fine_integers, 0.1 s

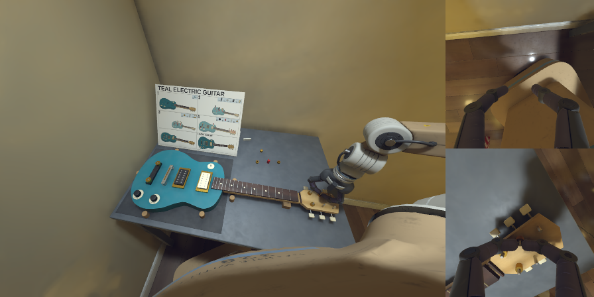R 192 -455 804, 1 -1 -100, -94 -34 -1, 4, tips 0 -11 125, 0 10 125. L 50 331 430, 0 0 -100, 84 -54 0, 40, tips 0 28 146, 0 -28 147. Base. Head -20 49. Camera 91 -25 1348, 62 -23 -75, -34 -94 0
19204,-45549,80370,-25692,18045,-237,433,0,-1050,12461,0,1042,12496,4960,33125,42966,27542,15024,-3,3978,0,2845,14601,0,-2793,14652,0,0,0,-3508,8489

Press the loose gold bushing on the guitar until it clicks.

19106,-45539,79967,-25701,18071,-140,0,0,-933,12829,0,532,12773,5010,33119,43010,27562,15035,29,3998,0,2836,14596,0,-2835,14633,3,2,1,-3508,8489
